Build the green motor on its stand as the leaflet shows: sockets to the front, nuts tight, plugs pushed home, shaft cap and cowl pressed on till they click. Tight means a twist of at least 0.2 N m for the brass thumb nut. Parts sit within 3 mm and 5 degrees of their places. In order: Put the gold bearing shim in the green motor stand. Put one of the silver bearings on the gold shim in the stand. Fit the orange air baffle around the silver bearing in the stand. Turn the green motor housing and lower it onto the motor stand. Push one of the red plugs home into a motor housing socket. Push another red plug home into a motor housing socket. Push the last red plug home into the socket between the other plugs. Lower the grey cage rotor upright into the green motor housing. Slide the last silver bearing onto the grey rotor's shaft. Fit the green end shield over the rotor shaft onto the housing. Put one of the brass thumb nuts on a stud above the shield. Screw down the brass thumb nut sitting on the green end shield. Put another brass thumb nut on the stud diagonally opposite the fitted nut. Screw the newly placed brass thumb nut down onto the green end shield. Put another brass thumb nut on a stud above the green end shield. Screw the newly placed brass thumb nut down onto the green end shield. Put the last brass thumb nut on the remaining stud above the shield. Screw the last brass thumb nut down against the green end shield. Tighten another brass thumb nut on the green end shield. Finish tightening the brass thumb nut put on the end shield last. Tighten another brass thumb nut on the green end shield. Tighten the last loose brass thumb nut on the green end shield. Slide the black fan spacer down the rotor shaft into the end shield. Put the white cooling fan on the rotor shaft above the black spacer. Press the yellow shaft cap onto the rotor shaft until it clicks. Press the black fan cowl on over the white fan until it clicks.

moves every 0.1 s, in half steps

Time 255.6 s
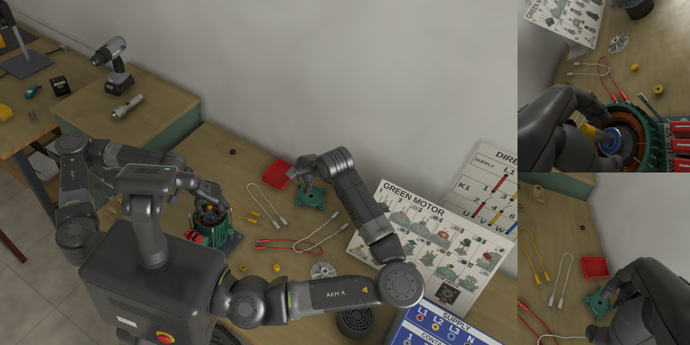C549 R542720431501600500474500596031t515517626i515580626m506545582r490540569l479538561e582694341 L473764435502600500400502508042t515482624i524425625m506424626r490460566l479461559e372718457

Rt499450484i503547483m496577530r494565545l494539544
Rt500464481i505528487m500575509r498585522l490580523
Rt499483488i504515490m501546493r500566498l490576498
Rt501494494r503526492l494547479
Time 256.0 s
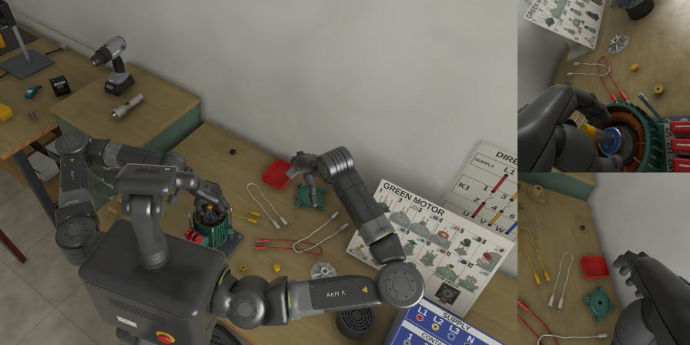C549 R542720431501600500474500596096t514465608i520626610m504626610r486620610l469609598e582694341 L473764435502600500400502508042t515482624i524425625m506424626r490460566l479461559e372718457

Rt501498498r501510494l500515486
Rt494501502i503497504m500494508r498494507l496501499
Rt481515509i504502501l495500499
Rt484525513i503503499m500494508r498494507l495499501
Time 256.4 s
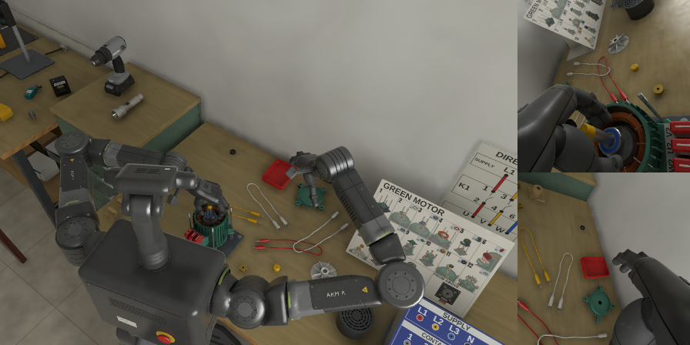C549 R542720431501600500474500596096t508468611i523628610m504626615r486623612l465621588e582694341 L473764435502600500400502508042t515482624i524425625m506424626r490460566l479461559e372718457

Rt490523511i502507496m500496506r499502501l498500499
Ri501506496m500499504r500505499
Ri501505497m500502502r500506498
Ri500503497m500505499r500505498l499503497
